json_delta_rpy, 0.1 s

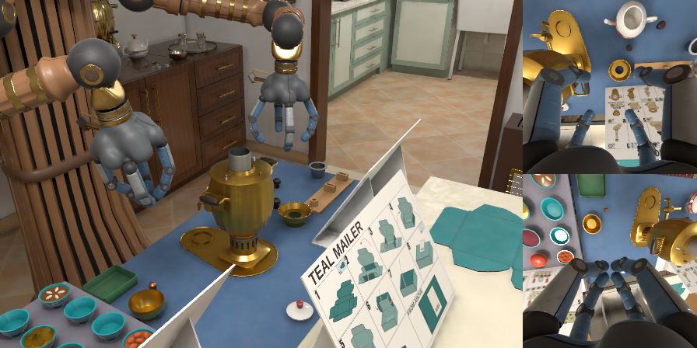R 642 -316 1040, 0 26 -96, 72 67 18, 13, tips 0 -16 179, 17 0 179, 0 17 179, -16 0 179. L 653 175 991, -4 -2 -100, -66 75 2, 110, tips 0 69 179, 60 0 179, 0 -60 179, -59 0 179. Base. Camera 1306 -899 1504, -50 74 -45, 83 55 -2

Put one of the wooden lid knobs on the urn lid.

{"left": {"position": {"x": -5.4, "y": 13.4, "z": -17.7}, "rotation": {"roll": 0.1, "pitch": 0.0, "yaw": 0.4}, "grip": 0.45, "thumb": {"thumb_x": 0.0, "thumb_y": -2.9, "thumb_z": 0.0}, "index": {"index_x": -3.5, "index_y": 0.0, "index_z": 0.0}, "middle": {"middle_x": 0.0, "middle_y": 4.3, "middle_z": 0.0}, "ring": {"ring_x": 3.4, "ring_y": 0.0, "ring_z": 0.0}}}
